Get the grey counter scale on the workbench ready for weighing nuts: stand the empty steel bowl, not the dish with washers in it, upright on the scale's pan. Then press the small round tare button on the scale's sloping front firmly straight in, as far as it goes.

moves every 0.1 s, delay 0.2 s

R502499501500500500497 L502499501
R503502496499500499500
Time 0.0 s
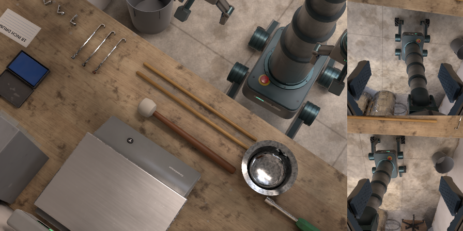C573 R520760391500600500414500552096e491719464 L592759352500600500415500552096e665725330

R505507490499500498491
R509515481498499496500 L501499500
R513523471496499494493
R515529465496499493500
R516531462495499492492e500512472
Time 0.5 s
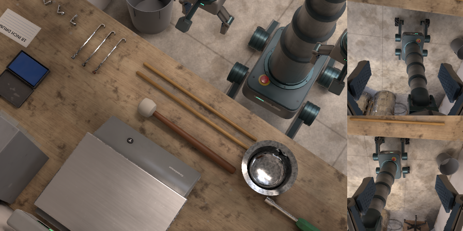C573 R523766383506600497414507551081e490722459 L592759352500600500415500552096e665725330

R516531462494498492500e501513472
R517531462494498492493
R516532462495499492500
R516532461494499492492
R516532461494499491500
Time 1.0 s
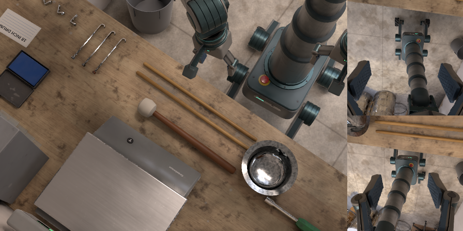C573 R531784363521597490415523547067e491730443 L592759352500600500415500552096e665725330

R516532462494498491493
R516532462494499492500e509524470
R516532462494499492494
R516533464495499493500
R516536467495499493500
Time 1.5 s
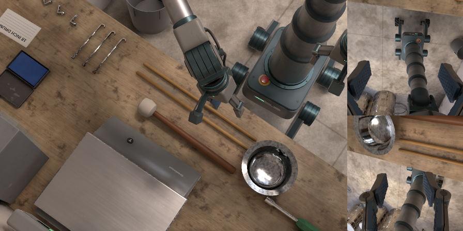C573 R539802342536592483419540543048e495743427 L592759352500600500415500552096e665725330

R515539473495499495500
R514540480496500496500
R511535488
R507525494499500499497
R504513498499500500500e505507495
